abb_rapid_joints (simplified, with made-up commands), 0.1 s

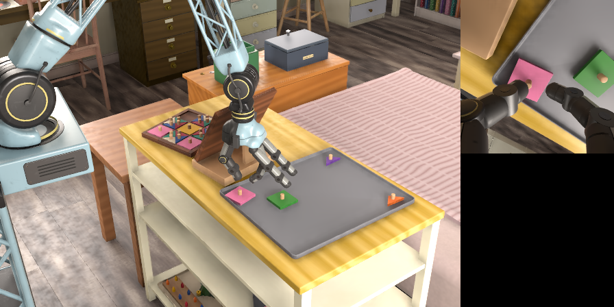R joints -6 41 -16 123 32 19 9, 578 -72 72, 1 0 -100, 70 -72 1, 21, tips 0 -23 175, 30 126 156, 0 21 178, -30 126 156. Torso joints 575. Base. Camera -34 -1352 983, 35 79 -51, 90 -43 -4
MoveAbsJ [-5.7,40.8,-15.8,123.4,32.0,19.4,8.9], v10, fine, tool0;
g_MoveTo 21.1;
Set_thumb [0.0,-23.3,175.5];
Set_index [30.3,125.8,156.0];
Set_middle [0.0,21.1,177.6];
Set_ring [-30.3,125.9,155.9];
Set_torso [574.7];
Set_base [0.0,0.0,0.0];

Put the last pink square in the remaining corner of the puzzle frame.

MoveAbsJ [-4.3,40.9,-14.5,125.2,32.5,17.5,7.7], v150, fine, tool0;
g_MoveTo 20.8;
Set_thumb [0.0,-23.2,175.6];
Set_index [30.3,127.6,154.1];
Set_middle [0.0,20.9,177.5];
Set_ring [-30.3,128.3,153.2];
Set_base [-0.1,0.0,0.0];
